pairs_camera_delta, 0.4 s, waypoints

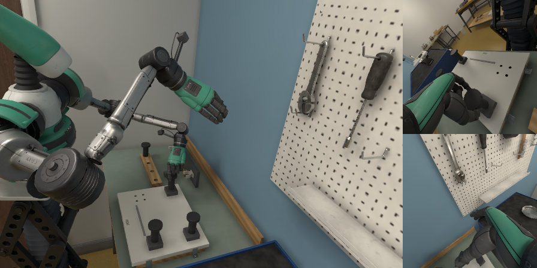R 17 -88 820, 18 32 93, 87 40 -30, 96, tips 15 -12 123, 21 106 124, 4 106 125, -13 107 122, -28 104 102. L -137 192 1284, -10 90 43, 15 -41 90, 31, tips 15 -15 124, 16 -77 125, 6 -45 63, -10 -42 56, -22 -42 51. Base. Camera 852, 11 -89 -44

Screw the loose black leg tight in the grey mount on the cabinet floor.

R: position x=+0 y=+0 z=-1 rotation rx=+0.1 ry=+0.0 rz=+0.0 | L: position x=-4 y=+1 z=+0 rotation rx=-5.3 ry=+44.2 rz=+21.4 grip=-15 thumb thumb_x=+1 thumb_y=-22 thumb_z=-4 index index_x=+2 index_y=+20 index_z=-5 middle middle_x=+0 middle_y=+0 middle_z=+0 ring ring_x=-1 ring_y=-1 ring_z=-1 little little_x=+0 little_y=+0 little_z=+0 | base forward=+0 left=+0 turn_left=+0.0
